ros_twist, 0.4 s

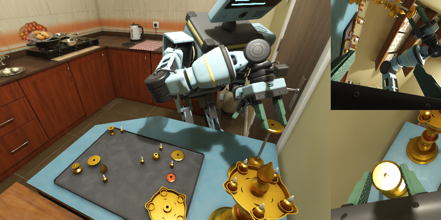R 621 -207 272, 64 -4 -77, -7 -100 -1, 53. L 348 -37 122, 53 -82 21, 2 26 96, 110. Base. Camera 858 -633 578, -77 31 -56, 38 93 -1

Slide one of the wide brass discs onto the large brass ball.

right_twist: {linear: {x: -0.002, y: -0.001, z: -0.022}, angular: {x: 0.00, y: 0.00, z: 0.00}}
right_gripper: {position: 0.043}
left_twist: {linear: {x: 0.000, y: 0.000, z: 0.000}, angular: {x: 0.00, y: 0.00, z: 0.00}}
left_gripper: {position: 0.110}
cmd_vel: {linear: {x: 0.000, y: 0.000}, angular: {z: 0.000}}
